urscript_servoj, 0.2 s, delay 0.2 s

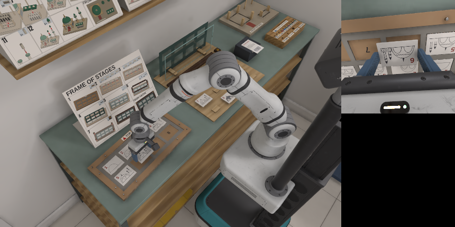R joints -48 38 100 -1 43 44, 430 411 63, 0 -1 -100, -8 100 -1, 81. Torso joints 490. Base. Camera -80 797 1129, 42 -46 -78, -72 -69 2
servoj([-0.8403, 0.6580, 1.7413, -0.0107, 0.7433, 0.7707])
rq_move(67)
set_torso([0.490])
set_base([0.000, 0.000, 0.0000])

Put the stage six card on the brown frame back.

servoj([-0.8553, 0.7177, 1.7107, -0.0053, 0.7085, 0.7819])
rq_move(81)
set_base([0.000, 0.000, -0.0001])
